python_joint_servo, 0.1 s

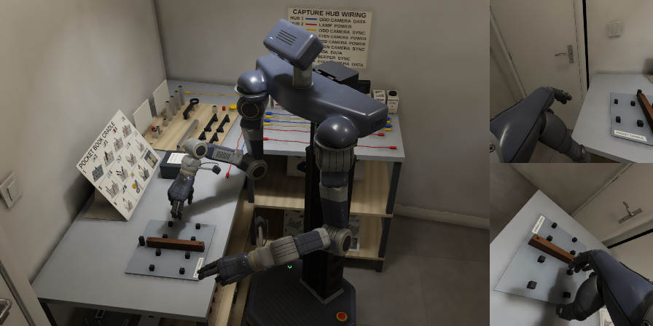R joints 49 6 -42 120 18 -89 -33, 421 -204 108, 6 -14 -99, 86 50 -2, 70, tips 15 4 124, 24 89 125, 6 89 125, -10 40 66, -22 39 59. L joints 52 17 -36 105 56 -74 -9, 501 175 172, 15 -58 -80, -95 15 -28, 96, tips 15 12 123, 23 -106 124, 6 -106 125, -10 -40 66, -21 -39 60. Torso joints 613. Base. Camera 925 1011 1260, -44 -67 -60, -82 57 -5
right.servo_j([0.848, 0.097, -0.737, 2.095, 0.308, -1.560, -0.582])
right.gripper.move(0.070)
right.move_thumb(0.015, 0.004, 0.124)
right.move_index(0.024, 0.089, 0.125)
right.move_middle(0.006, 0.089, 0.125)
right.move_ring(-0.010, 0.040, 0.066)
right.move_little(-0.022, 0.039, 0.059)
left.servo_j([0.904, 0.292, -0.624, 1.829, 0.977, -1.294, -0.150])
left.gripper.move(0.096)
left.move_thumb(0.015, 0.012, 0.123)
left.move_index(0.023, -0.106, 0.124)
left.move_middle(0.006, -0.106, 0.125)
left.move_ring(-0.010, -0.040, 0.066)
left.move_little(-0.021, -0.039, 0.060)
torso.move(0.613)
base.move(0.000, 0.000, 0.000)

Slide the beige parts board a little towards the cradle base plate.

right.servo_j([0.923, 0.041, -0.662, 2.178, 0.248, -1.623, -0.618])
right.move_middle(0.006, 0.090, 0.125)
right.move_ring(-0.010, 0.040, 0.065)
right.move_little(-0.022, 0.039, 0.060)
left.servo_j([0.904, 0.292, -0.624, 1.828, 0.976, -1.293, -0.150])
left.move_ring(-0.010, -0.041, 0.066)
left.move_little(-0.021, -0.039, 0.061)
